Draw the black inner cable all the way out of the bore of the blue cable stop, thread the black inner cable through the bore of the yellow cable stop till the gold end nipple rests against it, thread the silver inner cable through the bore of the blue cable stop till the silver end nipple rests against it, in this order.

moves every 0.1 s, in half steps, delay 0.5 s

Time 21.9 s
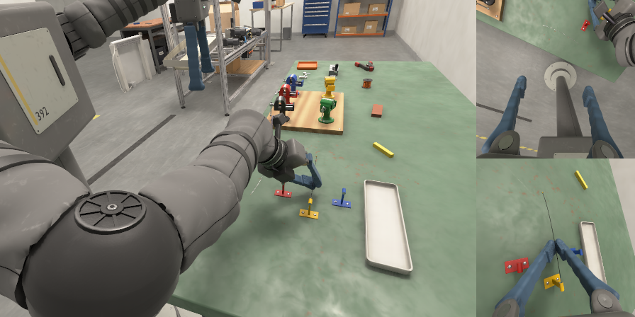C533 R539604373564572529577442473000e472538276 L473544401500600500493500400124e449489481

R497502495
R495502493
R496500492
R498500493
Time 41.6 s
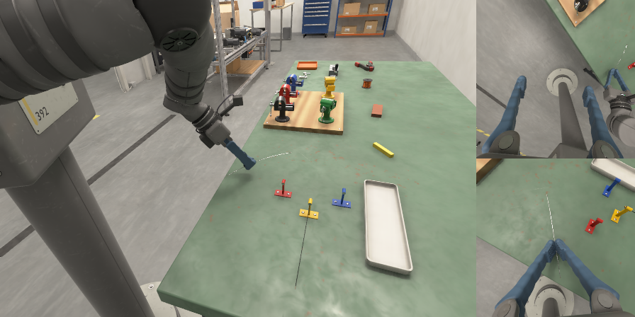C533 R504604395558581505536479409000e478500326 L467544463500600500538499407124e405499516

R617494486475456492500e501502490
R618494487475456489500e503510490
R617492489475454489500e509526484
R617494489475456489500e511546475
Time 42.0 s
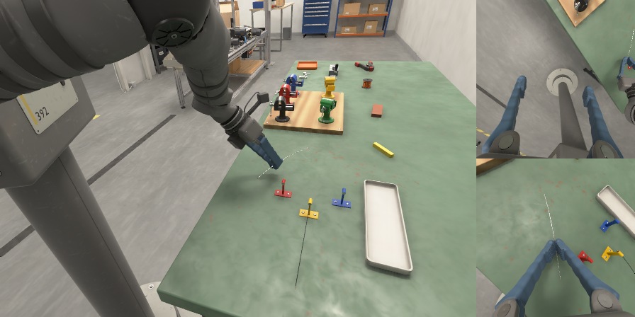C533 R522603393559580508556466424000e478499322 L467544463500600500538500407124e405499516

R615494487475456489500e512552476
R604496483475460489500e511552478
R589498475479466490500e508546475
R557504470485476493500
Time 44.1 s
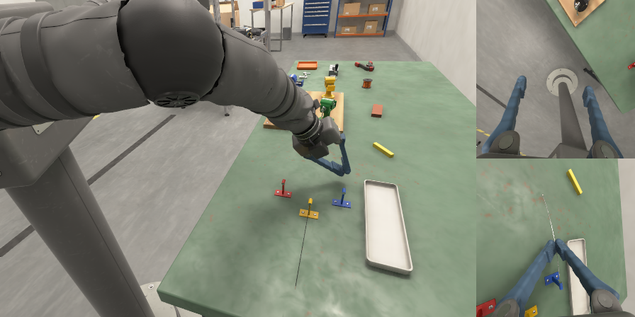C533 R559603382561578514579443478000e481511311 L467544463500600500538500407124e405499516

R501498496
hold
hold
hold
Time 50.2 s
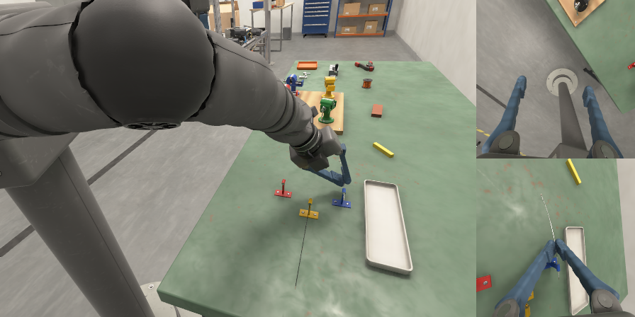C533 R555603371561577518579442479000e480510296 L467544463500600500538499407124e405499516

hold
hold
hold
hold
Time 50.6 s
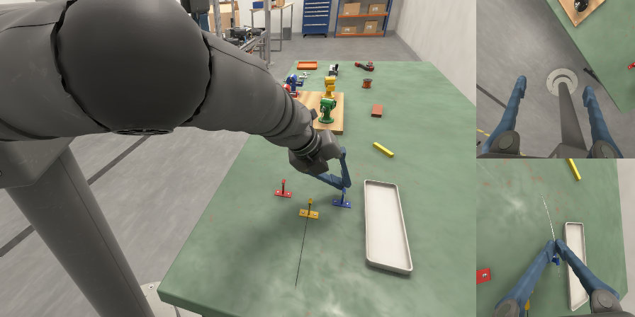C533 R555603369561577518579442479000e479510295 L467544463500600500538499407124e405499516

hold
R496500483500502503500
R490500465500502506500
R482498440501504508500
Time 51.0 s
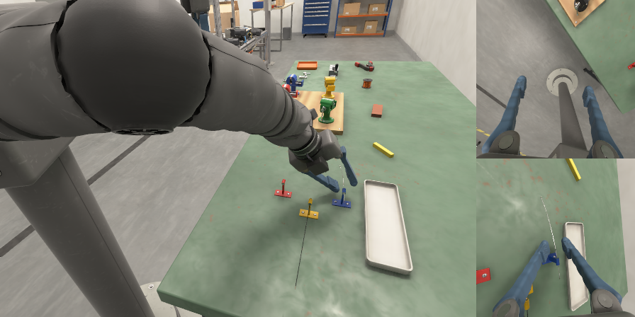C533 R555603369561577518579442479028e479510295 L467544463500600500538500407124e405499516

R477498428502506510500e485478443
R477498431502506510500e483478446
R481498442501504508500e485482456
R488500458
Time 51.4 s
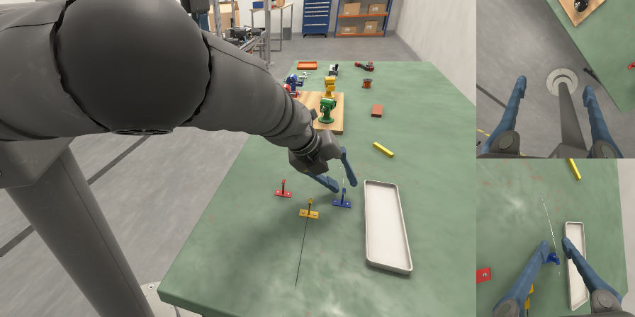C533 R554603368561577518579443479028e479510295 L467544463500600500538499407124e405499516

R492500478
hold
hold
hold
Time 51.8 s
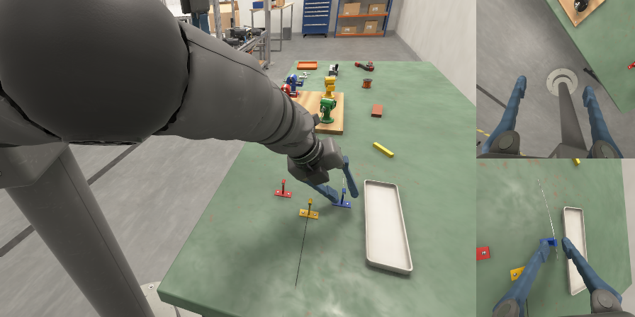C533 R551602357557580517581447476028e477506285 L467544463500600500538499407124e405499516

R500500500500502500472
hold
hold
hold
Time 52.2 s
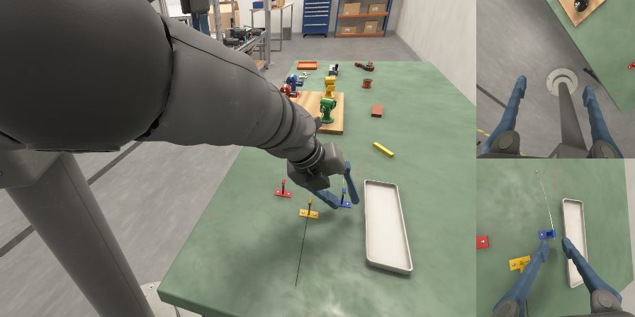C533 R550602355556581517582448476028e476506283 L466544463500600500538499407124e405499516

hold
hold
R498500490
R492502475503498500500
R484504450508498499500
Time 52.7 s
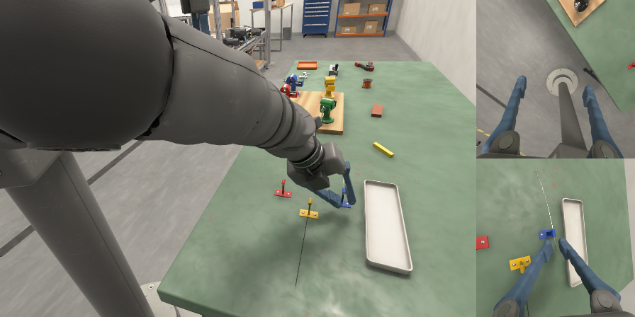C533 R550602355556581516582448475000e476506283 L467544463500600500538500407124e405499516

R475506424513500498500e461528397
R469508406517500496500e445542373
R465510392518500494500
R464510388518500494500
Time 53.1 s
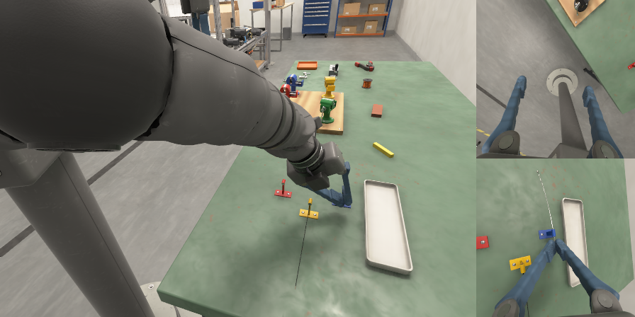C533 R550602354556581516582448475000e476506283 L467544463500600500538500407124e405499516

R464512388516500493500e413550374
R467512399515500494500e417546394
R473510417511500496500
R484506442
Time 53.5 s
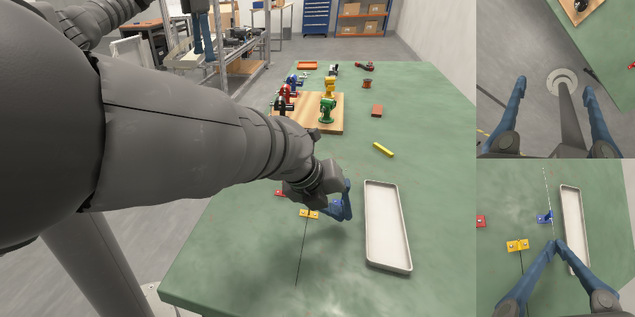C533 R545603341558579522581449472000e469511265 L467544463500600499538499407124e405499516

R490504468504500498500
hold
hold
hold
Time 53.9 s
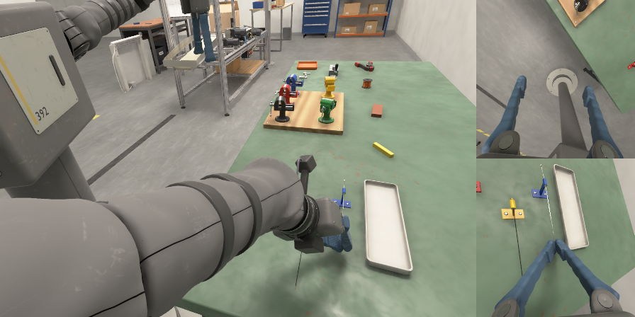C533 R540605325560575529579449467000e456517248 L467544463500600499538499407124e405500516

hold
R498500496
R496500492
R496500489
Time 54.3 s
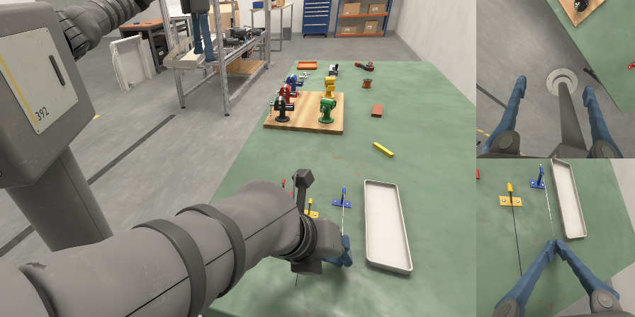C533 R539606321561574530579449466000e452518244 L466544463500600500538499407124e405499516

R496502489
hold
R498500496500500500516
R500500497
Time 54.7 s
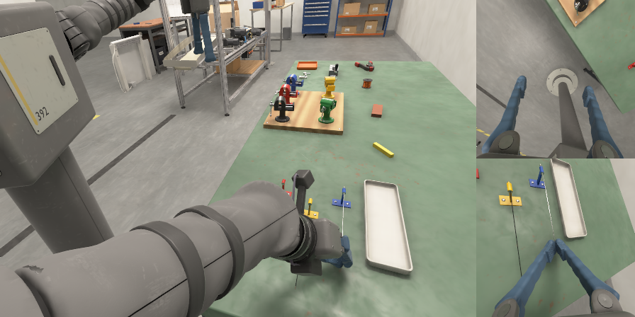C533 R539606320561574530579449466000e452518244 L467544463500600500538500407124e405499516

hold
hold
hold
hold
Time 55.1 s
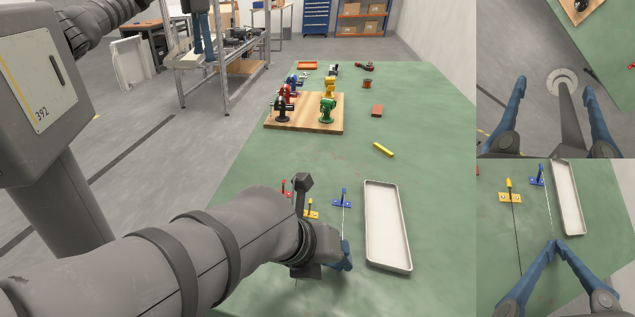C533 R538606319561574530579449466000e451519243 L467544463500600500538500407124e405499516

hold
hold
hold
hold
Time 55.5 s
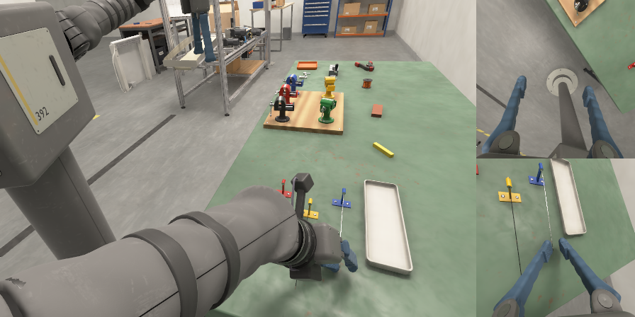C533 R538606319561574530579449466016e451519243 L467544463500600500538500407124e405499516

hold
hold
hold
hold
hold
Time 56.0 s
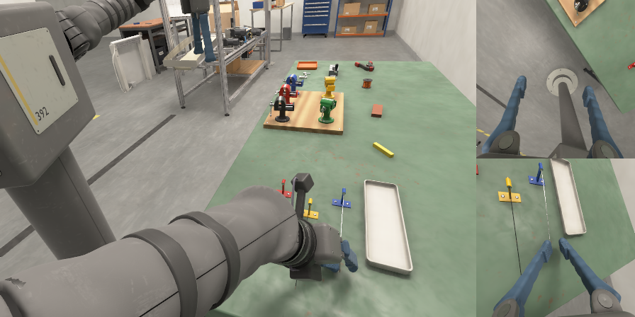C533 R538606319561574530579449466016e451519243 L467544463500600500538500407124e405499516

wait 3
R493490496e489502491
R484480491500500500540e477504481
R475462487500500500540e466496472
R469446484500500500540
R469424484500500500540
R470408485500500500526
R473404488
R478410489
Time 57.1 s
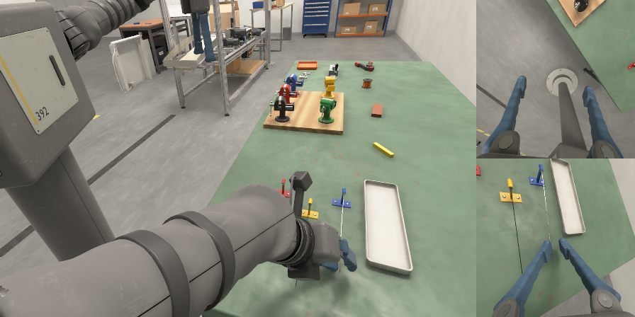C533 R537604318561574530579449466016e450519242 L467544463500600500538499407124e405499516

R482426493
R487444494
R493466496
R496482499
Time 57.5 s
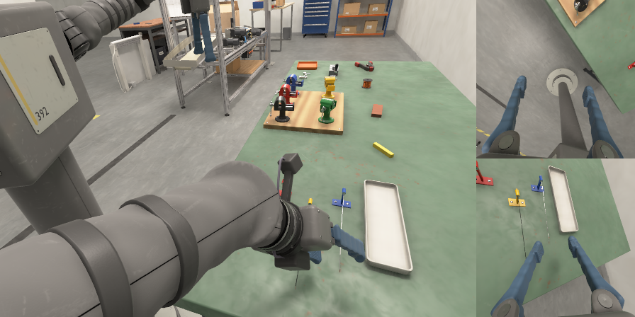C533 R532591315561573530579448466056e441514236 L467544463500600500538499407124e405499516

Re499490502
hold
hold
hold
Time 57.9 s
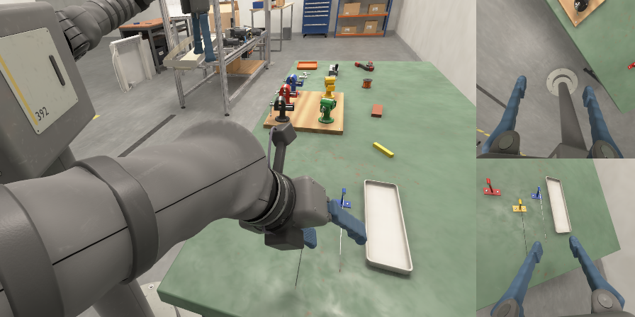C533 R529581314561574530579448466060e437512233 L466544463500600500538499407124e405499516

hold
hold
hold
hold
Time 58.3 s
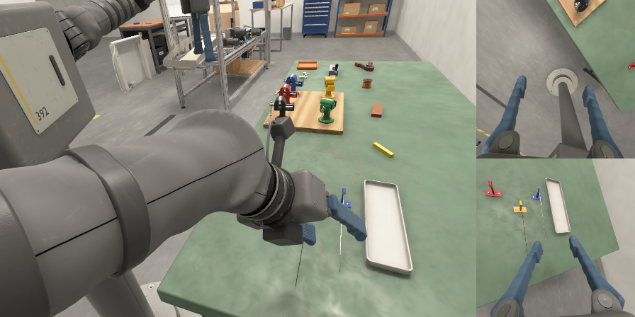C533 R529580314561574530579449466060e437511233 L467544463500600500538500407124e405499516

hold
hold
hold
hold
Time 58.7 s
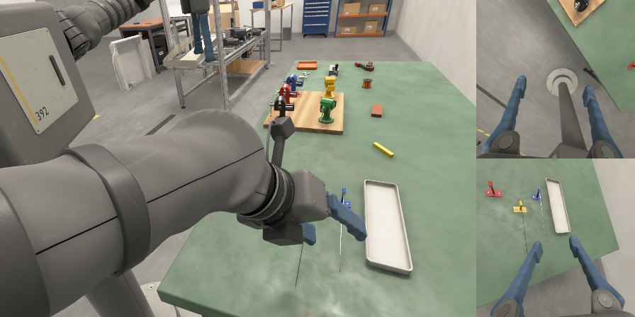C533 R529580314561574530579449466060e437510233 L467544463500600500538500407124e405499516

hold
hold
hold
hold
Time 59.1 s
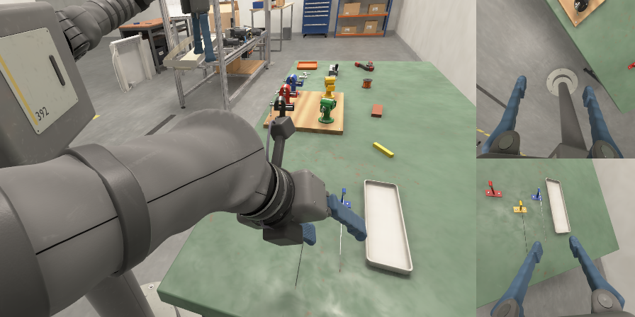C533 R529580314561574530579449466060e437510233 L467544463500600500538500407124e405499516

done
